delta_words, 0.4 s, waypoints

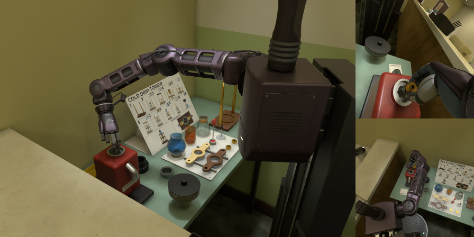R -229 611 880, 0 100 0, 37 0 -93, 20, tips 12 20 105, 20 53 106, 6 53 106, -8 33 55, -18 33 50. Base. Camera 860, 0 50 87, 100 0 0

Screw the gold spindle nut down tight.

R down 1 away 3 cw 44 close 17t502516496i498491497m499493497r500500497l501500497 B500500500
